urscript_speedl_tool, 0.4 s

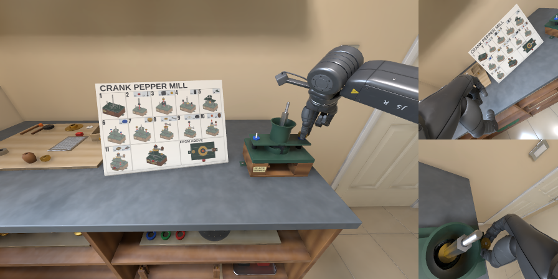R 305 238 431, 0 100 0, 61 0 79, 17, tips 15 31 124, 20 64 125, 7 61 124, -10 43 56, -22 42 51. L -315 64 128, 0 100 0, 1 0 -100, 18, tips 17 -24 106, 17 -70 108, 6 -44 74, -10 -40 66, -21 -39 59. Base. Head 0 17. Camera 367, 0 52 86, 100 0 0

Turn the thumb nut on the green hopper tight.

speedl(in_tool([0.000, 0.000, 0.000, 0.00, 0.00, 0.00]), a=5) # right
rq_move(203) # right
set_thumb([-0.030, -0.070, 0.028]) # right
set_index([0.015, 0.052, 0.017]) # right
set_middle([0.005, 0.039, 0.014]) # right
set_ring([0.000, 0.000, 0.000]) # right
set_little([0.000, 0.000, 0.000]) # right
speedl(in_tool([0.000, 0.000, 0.000, 0.00, 0.00, 0.00]), a=5) # left
rq_move(207) # left
set_thumb([0.000, 0.000, 0.000]) # left
set_index([0.000, 0.000, 0.000]) # left
set_middle([0.000, 0.000, 0.000]) # left
set_ring([0.000, 0.000, 0.000]) # left
set_little([0.000, 0.000, 0.000]) # left
set_base([0.000, 0.000, 0.000])
set_head([0.00, 0.00])
